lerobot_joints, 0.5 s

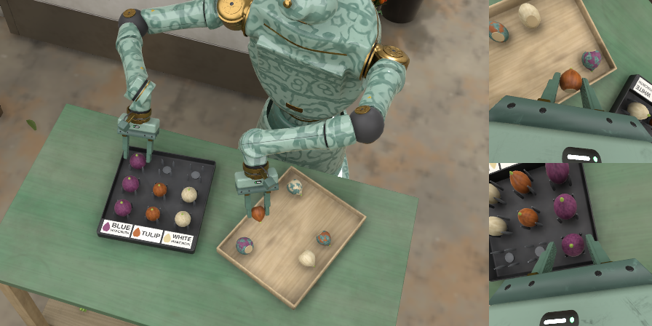R joints 78 65 -59 109 -136 86 2, 596 -322 58, 47 14 -87, 26 -97 -1, 57. L joints 128 9 -118 89 -124 94 87, 619 75 87, 42 29 -86, 58 -81 1, 39. Torso joints 184. Base. Camera 1446 366 1739, -49 -20 -85, -43 90 3
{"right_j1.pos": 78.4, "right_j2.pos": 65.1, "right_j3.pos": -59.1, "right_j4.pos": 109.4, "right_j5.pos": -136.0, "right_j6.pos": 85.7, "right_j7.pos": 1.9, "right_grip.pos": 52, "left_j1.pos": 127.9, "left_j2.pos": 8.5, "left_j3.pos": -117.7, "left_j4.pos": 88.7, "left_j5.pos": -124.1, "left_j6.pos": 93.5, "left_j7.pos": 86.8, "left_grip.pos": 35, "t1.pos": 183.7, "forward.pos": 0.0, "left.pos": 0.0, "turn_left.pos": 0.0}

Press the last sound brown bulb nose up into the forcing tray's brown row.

{"right_j1.pos": 90.8, "right_j2.pos": 56.4, "right_j3.pos": -57.8, "right_j4.pos": 91.7, "right_j5.pos": -117.2, "right_j6.pos": 105.5, "right_j7.pos": -13.9, "right_grip.pos": 49, "left_j1.pos": 130.6, "left_j2.pos": 15.7, "left_j3.pos": -111.3, "left_j4.pos": 104.4, "left_j5.pos": -133.4, "left_j6.pos": 80.2, "left_j7.pos": 88.8, "left_grip.pos": 30, "t1.pos": 183.8, "forward.pos": 0.0, "left.pos": 0.0, "turn_left.pos": 0.0}
